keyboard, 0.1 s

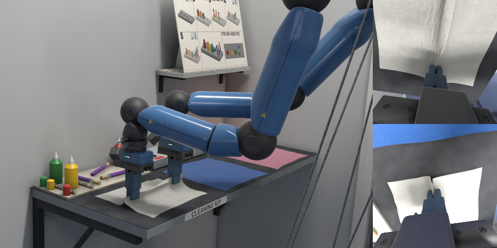R -13 487 1514, -1 100 0, 80 0 -60, 2. L -119 487 1369, 0 100 0, 80 0 -60, 2. Base. Camera 517, 1 21 98, 100 -5 0

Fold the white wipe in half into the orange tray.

R> r12 x2 L> r12 q1 x2
